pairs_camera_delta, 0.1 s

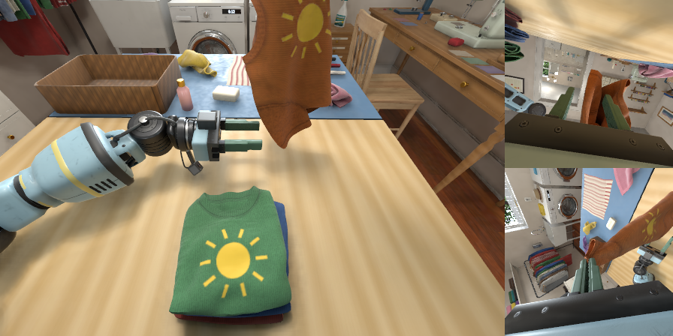R 63 -366 147, -37 -10 92, 31 93 22, 3. L 5 -70 428, 100 -1 9, -6 -73 68, 53. Base. Camera 1172, 0 -67 -75

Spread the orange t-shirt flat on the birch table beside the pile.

R: position x=+0 y=+0 z=+0 grip=-3 | L: position x=+22 y=+0 z=+1 rotation rx=+0.0 ry=+0.0 rz=-0.1
